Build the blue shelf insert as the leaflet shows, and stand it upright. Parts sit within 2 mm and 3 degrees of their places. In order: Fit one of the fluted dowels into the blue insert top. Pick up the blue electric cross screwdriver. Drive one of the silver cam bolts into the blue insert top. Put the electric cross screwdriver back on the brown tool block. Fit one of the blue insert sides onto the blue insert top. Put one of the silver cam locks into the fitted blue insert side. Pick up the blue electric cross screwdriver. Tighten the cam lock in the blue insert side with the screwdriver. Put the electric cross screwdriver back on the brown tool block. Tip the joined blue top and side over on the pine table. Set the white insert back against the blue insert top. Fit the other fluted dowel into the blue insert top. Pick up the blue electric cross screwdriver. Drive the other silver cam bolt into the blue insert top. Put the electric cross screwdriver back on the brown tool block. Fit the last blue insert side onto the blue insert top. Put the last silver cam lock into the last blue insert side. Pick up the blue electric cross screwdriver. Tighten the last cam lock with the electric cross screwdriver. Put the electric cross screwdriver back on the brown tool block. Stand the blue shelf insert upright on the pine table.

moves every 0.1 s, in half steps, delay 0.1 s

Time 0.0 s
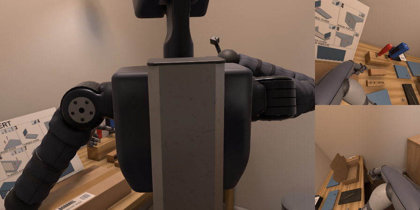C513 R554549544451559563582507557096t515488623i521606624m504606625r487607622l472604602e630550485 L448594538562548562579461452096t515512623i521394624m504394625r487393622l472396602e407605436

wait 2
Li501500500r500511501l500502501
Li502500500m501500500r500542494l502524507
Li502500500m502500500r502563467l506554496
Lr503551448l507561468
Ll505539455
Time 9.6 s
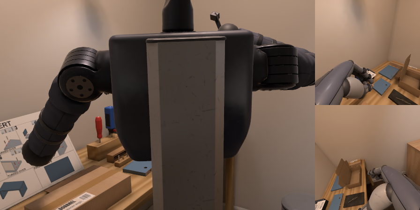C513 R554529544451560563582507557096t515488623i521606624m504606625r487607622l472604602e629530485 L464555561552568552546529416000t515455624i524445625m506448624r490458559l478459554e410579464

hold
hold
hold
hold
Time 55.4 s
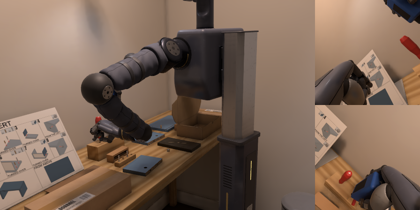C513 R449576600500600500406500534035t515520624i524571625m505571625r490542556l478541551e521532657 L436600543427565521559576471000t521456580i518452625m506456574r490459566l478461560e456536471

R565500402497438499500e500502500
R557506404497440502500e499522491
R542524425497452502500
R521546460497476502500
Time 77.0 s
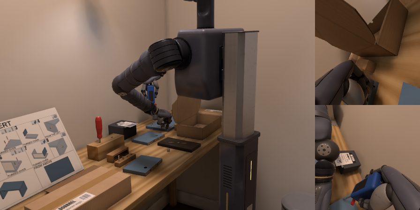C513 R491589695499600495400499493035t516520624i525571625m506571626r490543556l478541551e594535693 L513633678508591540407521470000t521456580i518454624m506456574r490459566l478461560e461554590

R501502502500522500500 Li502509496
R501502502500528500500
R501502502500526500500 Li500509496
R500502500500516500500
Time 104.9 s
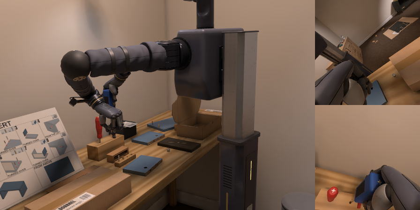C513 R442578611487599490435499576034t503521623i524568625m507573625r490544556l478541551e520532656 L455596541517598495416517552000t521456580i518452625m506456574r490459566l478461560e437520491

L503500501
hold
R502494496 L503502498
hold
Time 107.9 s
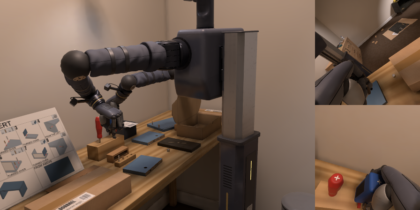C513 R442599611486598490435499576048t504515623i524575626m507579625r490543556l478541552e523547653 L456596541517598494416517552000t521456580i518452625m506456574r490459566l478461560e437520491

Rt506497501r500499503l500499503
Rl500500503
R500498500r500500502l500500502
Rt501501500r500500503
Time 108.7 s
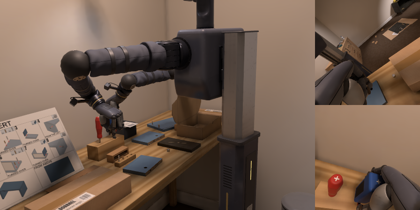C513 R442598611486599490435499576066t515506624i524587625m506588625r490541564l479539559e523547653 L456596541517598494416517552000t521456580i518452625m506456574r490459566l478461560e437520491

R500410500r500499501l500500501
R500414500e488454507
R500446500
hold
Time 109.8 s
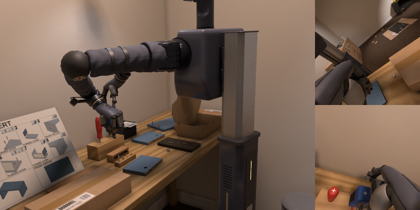C513 R442579611486598490435499576066t515506624i524587625m506588625r490540566l478539560e521538655 L456596541517598494416517552000t521456581i517452625m506456574r490459566l478461560e437520491

Lt497557536i502428486m498436538r496455548l496479541
Lt496572508i503442479m499422520r499425537l491438539
Lt498556489i504470482m500442502r501424512l492414506
Lt498529484i503488490r498455493l495436484
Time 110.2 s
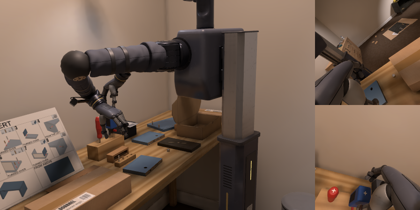C513 R442579611486598490435499576066t515506624i524587625m506588625r490540566l478539560e521538655 L456596541517598494416517552096t517507623i518382617m504400617r490420615l474441602e437520491

Lt500509492m500490495l500475484
Lt500503497m500494497r499490494l500494492
R501482502e498480504 L519516509504498507500t500493506i501509508m500504505r499500503l502505505
R502452503e495446512 L552544525509494520500t500489509i500505504m500502502r500501503l501500500
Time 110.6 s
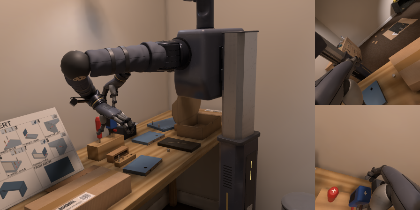C513 R442579611486598490435499576066t515506624i524587625m506588625r490540566l478539560e521538655 L456596541517598494416517552096t515536607i521370607m504371609r488374607l470380589e437520491

R512450525499492510500e519448544 L575562537512492525500t500488507i500506503m500504501r500505504l501501501
R528478564494480525500e567484591 L581566543512492516500t500498501i500506504m500506504r500505504l501502502
R544506595487478529500e609522615 L580568546508492507500t500501499i500503503m500504504r500506504
R551522607479482524500e630538607 L577570548505494501500
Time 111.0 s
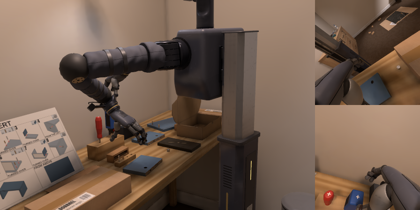C513 R444571616479597487430494572066t515506624i524587625m506588625r490540566l478539560e527530665 L469608548503600502412502548096t515525615i521378613m504376612r488377611l472382592e434523496

R553518606470492513500e629530587 L560556535t499500500i500502502m500503503
R554502600462504499500e617512566 L530528515t500499501
R553488592459512485500
R550478586457514479500 L499498498502498499500t500498501
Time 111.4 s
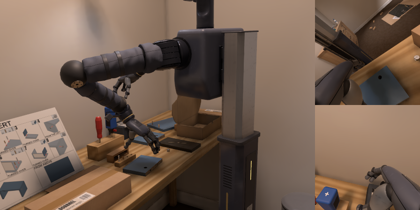C513 R455574639470589466427502568066t515506624i524587625m506588625r490540566l478539560e554536685 L481620556502600504411500546096t515526614i521381616m504380618r488381614l472384594e430530509

R547476581458518476500 L499498498t500493503i500506502m500504501
R547474577461522472500 Lt500499501i500501500m500501500
R546474571464526470500 Li500499500
R542472561466528469500e522474510
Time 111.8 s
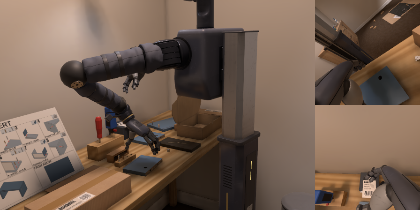C513 R466569656479579443440535572066t515506624i524587625m506588625r490540566l478539560e568533690 L481619555502600505411500545096t515522617i521385618m504383619r488381614l472384594e430529508

R539474547471530466500e508470507 Lm500499500
R534474538476532463500
R530476531481534463500
R526476524484534461500
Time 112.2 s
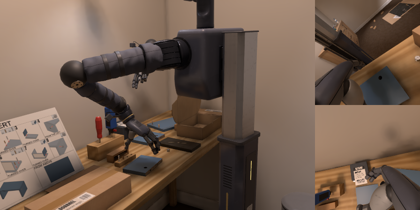C513 R475562666482570431469563571066t515506624i524587625m506588625r490540566l478539560e571527692 L481619555502600505411500545096t515524616i521382617m504382618r488381614l472384594e430529508

R524476518486534460500e477462497
R523478516487534461500e477458497 L500500500
R517482513490526471500e482474497 Le498496501
R508490507495512484500
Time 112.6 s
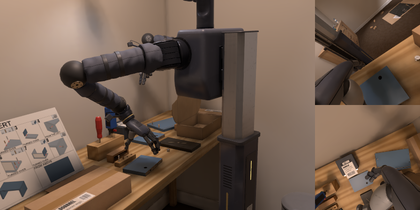C513 R480557671483566427507575566066t515506624i524587625m506588625r490540566l478539560e567520692 L481620555503600505411500545096t515524616i521382617m504382618r488381614l472384594e430530508

hold
R500502500500500500500
hold
hold
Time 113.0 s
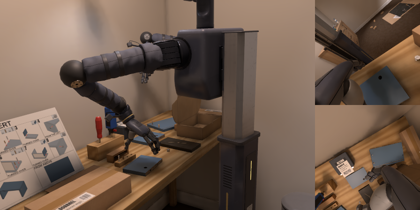C513 R481556672483566427516575564066t515506624i524587625m506588625r490540566l478539560e565519691 L481620555503600505411500545096t515524616i521382617m504382618r488381614l472384594e430529509

hold
R500502500 L497500499
R498502501 L496500500
hold
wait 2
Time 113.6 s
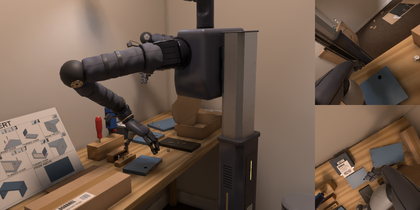C513 R481556672483566426516575564066t515506624i524587625m506588625r490540566l478539560e565519691 L480620555503600505411500545096t515524616i521382617m504382618r488381614l472384594e430529509

L502530499
L503560501
L502566499
L500554500
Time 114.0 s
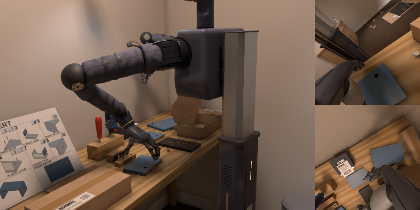C513 R481556672483566427516575564066t515506624i524587625m506588625r490540566l478539560e565519691 L480628555503600504411500545096t515524616i521382617m504382618r488381614l472384594e430532511

L502544499
R502500499 L502536499
L500520500
hold
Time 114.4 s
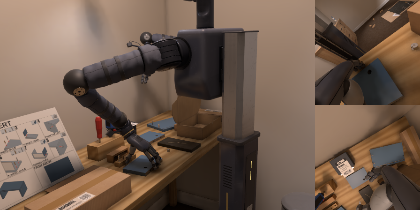C513 R481556672483566427516575564066t515506624i524587625m506588625r490540566l478539560e565519691 L480637555502600504411500545096t515524616i521382617m504382618r488381614l472384594e430538515

hold
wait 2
Lt500498501i500506504m500504503r500503503l500504503
Lt500489506i500514507m500512507r500511507l500511509
Lt500488506i500514507m500512506r500512507l500511508
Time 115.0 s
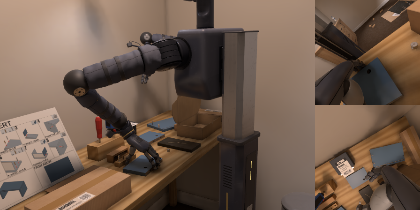C513 R481556672483566427516575564066t515506624i524587625m506588625r490540566l478539560e565519691 L480637555502600505411500545096t515524616i521383618m504383619r488382615l472385595e430538516

Lt500490505i500510504m500513504r500513504l500510507
Lt500496502i500503501m500502500r500505501l500504502
Lt500484503i500511503m500504500r500504501
Lt501466505i500519504m500507501r500504501
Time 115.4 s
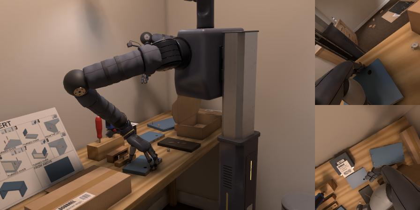C513 R481556672483566427516575564066t515506624i524587625m506588625r490540566l478539560e565519691 L481637555503600504411501545096t515518621i521393623m504393624r488395621l472398603e430538516

Lt502461503i499523504m500510501r500507502
Lt501463503i499527506m500514503r500509502l499498499
Lt500461502i499530506r500510502l499500500
hold
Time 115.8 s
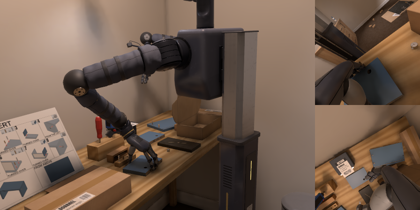C513 R481556672483566427516575564066t515506624i524587625m506588625r490540566l478539560e565519691 L480637555503600505411500545096t516512622i521391623m504393624r487393621l473401605e430538516

L500502500501500502500t498466502i500526506m500512502r501509502
Lt498469503i500524506m500511502l500498499
Lt497472502i500525506
Lt497473502i500526506m501511501
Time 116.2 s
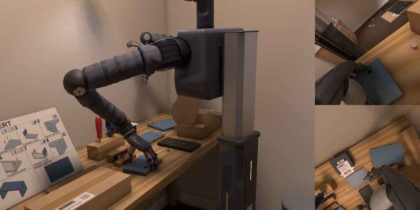C513 R481556672483566427516575564066t515506624i524587625m506588625r490540566l478539560e565519691 L480636555502600505411500546096t516513622i521390623m504393625r488393621l472403606e430538516

Lt497474502m501510501r501508502
Li500525506
Lt496474502r500509502
Li500526506r500506502
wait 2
Ri499502500 Lr501508502
Rt500496501i499506501m500503500r500499505l501499501
Rt500489500i498512500m499509500r499502527l502497513
Rt500484499i498515499m498515500r496528551l499509538 Lt495475502i499527506
Rt501486498i498509499m498515500r497560548l493541546
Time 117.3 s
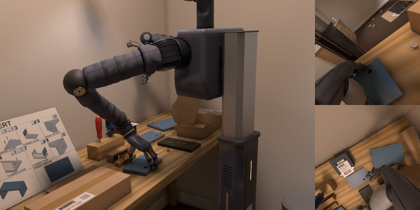C513 R481556672483566427516575564076t515502625i523594626m506591626r490538575l480538563e565519691 L480636555502600505411500545096t516513623i521390623m504392625r488392621l472402606e430538516

Ri499507498r499558527l491565528
Rr501534506l494553505
Rt500499500r501515498l499528494
Rr500509499l501509496
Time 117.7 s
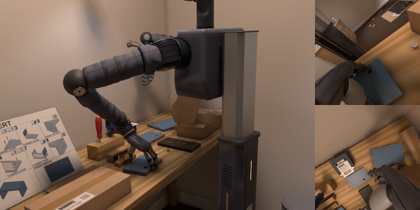C513 R481556672483566427516575564096t515488623i521605624m504606626r488598623l471595607e565519691 L480636555502600505411500545096t516513622i521391623m504392625r488393621l472402606e430538515

Rl500504498
Rl500502499 Lt494475502r501509502
Rt500508502i500486502m500492500r500491500l500493504 L500496500
Rt500511502i500483502m500489500r500488500l501491505 L502482503502502499500e497488499
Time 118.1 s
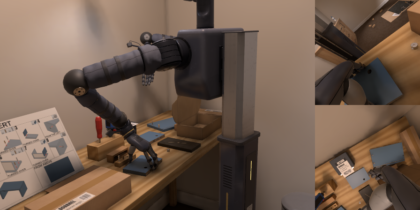C513 R481556672483566427516575564096t515488623i521606624m504606626r488607622l472604602e565519691 L480636555502600505411500545096t516513622i521391623m504392625r488393621l472402606e430538515

Rt500515501i500485501m500489500r500490499l501491504 L502460511503504501500e495476499
Rt500511500i500489500m500489500r500490499l500490504 L502438515503506501500
Rt500509500i500490500m500489500r500489500l500488502 L506430534509514499500
Rt500510500i500489500m500488500r500488500l499488501 L512438565518526499500
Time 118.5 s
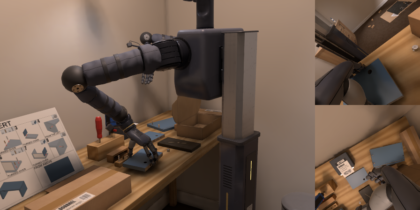C513 R481556672483566427516575564072t515503625i521587626m504593626r488593621l473591609e565519691 L481628557502600506412499548096t514513622i521391623m504392625r488392621l472402606e429533515

Rt500510500i500489500m500488500r500488500l500491499 L515454589523536500500t496476502i500528506
Rt500509500i500495500m500488500r500488500l500493499 L514468596523538500500
Rt500509500i500495500m500494500r500495500 L511472598526538501500
Rt500503500i500498500r500495500 L505472599526538501500e498492580
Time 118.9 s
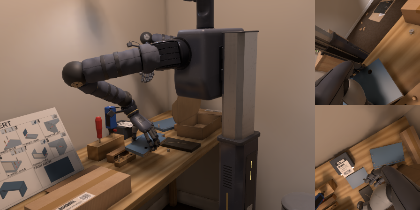C513 R481556672483566427516575564047t515514625i521575626m504577626r488578621l473578609e565519691 L484618575506598520426491566096t514513622i522391623m504392625r488392621l473402606e427531526

Rt500508498i500492499m500497499 L498468600527538503500t497476502i499528506m500510501r500510503e501486578
Rt500503500i500499500 L493464604526538505500e503482572
Rt500510498i500496499m500497499 L489458604526536505500e506480566
Rt500499500i500503500m499500500 L484456604526536505500t497477502r500512503e509476562
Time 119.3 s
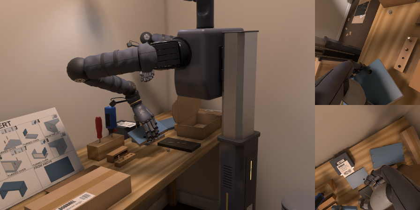C513 R481556672483566427516575564034t515522624i521569625m504573625r488573621l473575609e565519691 L484611597512592536448475581096t515513622i522391623m504392625r488392621l473402606e427529543

L481452602527536507500
L478450596527536507500
R499498494500506496500 L474448590526536505500
R495496487501516486500 L471446584526536505500
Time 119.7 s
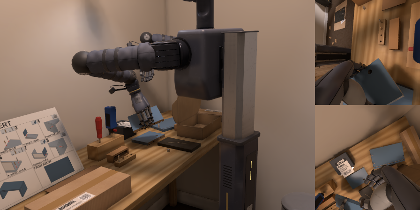C513 R481556672483566427516575564035t515522624i521572625m504573625r488573621l473575609e565519691 L480601620520585549473456586096t515513622i522391623m504392625r488392622l473402606e429524555

R490508476505514485500 L468442581527538507500
R489526462510498494500 L466440577527538507500
R492540454510488501500 L466440573526536505500
R493544453 L465440571526536505500
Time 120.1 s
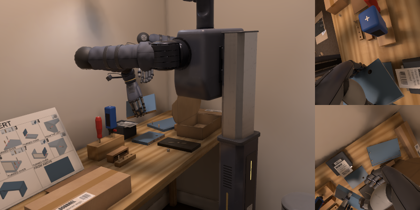C513 R479559667484570430525571565036t515521624i521572625m504573625r488573621l473575609e561519690 L474588638532575558499439580096t515513622i522391623m504392625r488392622l473402606e431519561

R496536465 L474452555521528504500
L487476526511514503500t498478502i498529506
hold
hold
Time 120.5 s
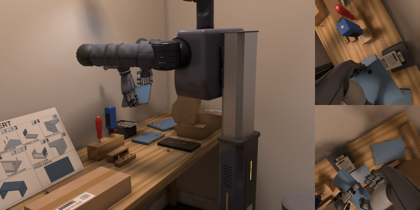C513 R478566660486571431522570568036t515521624i521572625m504573625r488573621l473575609e559522689 L469578650541568561515429569096t515513622i521391623m504392625r488392622l473402606e432517563

hold
R500500500
R498508492
R497518479501504497500
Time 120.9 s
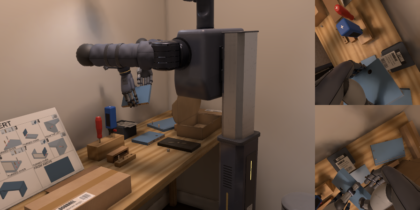C513 R478566660486571431522570568036t515521624i521572625m504573625r488573621l473575609e559522689 L469578650541568561515429568096t516513622i520391623m504392625r488393622l473402606e432517563

R496528470501506495500 Lt495478502i500530506m501509501
R494532466
R495526475e490508494
R497512488e496502498
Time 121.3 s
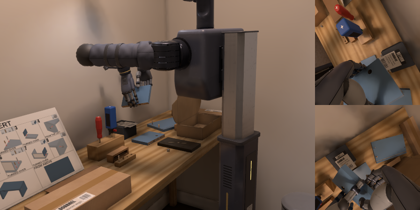C513 R477571655486572432526569567036t515521624i521572625m504573625r488573621l473575609e556525688 L469578649541568561515429568096t516513622i521391623m504392625r488393622l473402606e432517563

Re500498500
hold
hold
hold
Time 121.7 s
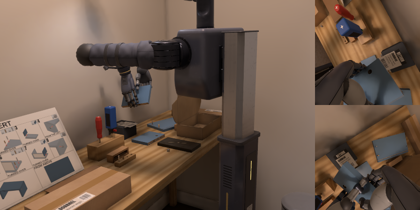C513 R477573653486572432526569567036t515521624i521572625m504573625r488573621l473575609e556525687 L469579650541568561515429569096t516513622i521391623m504392625r488393622l473402606e432517563

Rt500503500i500496500m500497500r500496500l500495500
Rt500504500m500496500r500495500
Ri500495500m500496500r500495500l500495500
Rt500503500i500495500m500496500r500495500l500495500
Rt500503500i500495500m500496500r500495500l500495500 Lt495479502i499531506r501512503
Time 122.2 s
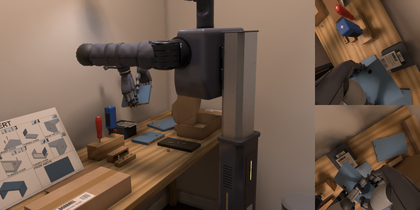C513 R477573653486572432526569567029t515525624i521568625m504569625r488568621l473570609e556525687 L469578650541568561515429569096t516513622i521391623m504392625r488393622l473402606e432517563

Ri500495500m500496500r500495500l500495500
Rt500503500i500495500m500496500r500495500l500495500
Rt499503500i500495500m500496500r500495500l500496500
Rt499503500i499500500m500496500r500495500l500496500
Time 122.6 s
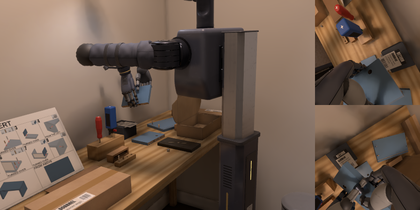C513 R477573653486572432526569567021t516527624i521562625m504564625r488562622l472564609e556525687 L469578650541568561515429569096t515513622i521391623m504392625r488393622l473402606e432517563

Rt500504500i500501499m500496500r500495500l500496500
Rt500504500m500496500r500495500l500496500
Rt500504500m500496500r500495500l500496500
Rt500499500i500501500m500495500r500499500l500496500
